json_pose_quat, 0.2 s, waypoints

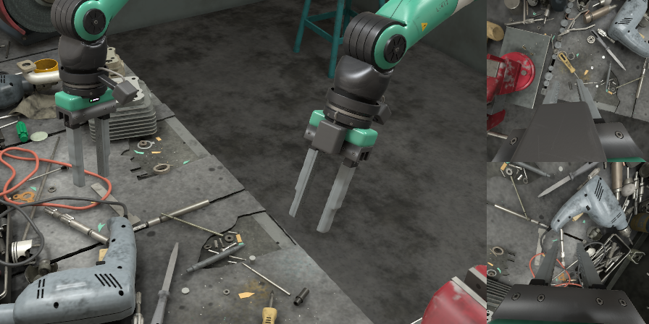R 355 -141 147, 16 11 -98, 98 8 17, 35. L 218 186 182, 42 2 -91, 8 -100 1, 35. Base. Camera 714 539 721, -57 -56 -60, -70 71 1
{"right": {"position": [0.355, -0.141, 0.147], "rotation": [0.023, 0.673, 0.733, 0.097], "gripper": 0.035}, "left": {"position": [0.218, 0.186, 0.182], "rotation": [0.002, -0.975, -0.039, -0.217], "gripper": 0.035}, "base": [0.000, 0.000, 0.000]}

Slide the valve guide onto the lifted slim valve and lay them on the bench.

{"right": {"position": [0.346, -0.197, 0.156], "rotation": [0.045, 0.806, 0.572, 0.146]}, "left": {"position": [0.213, 0.184, 0.180], "rotation": [0.005, -0.976, -0.052, -0.210]}}
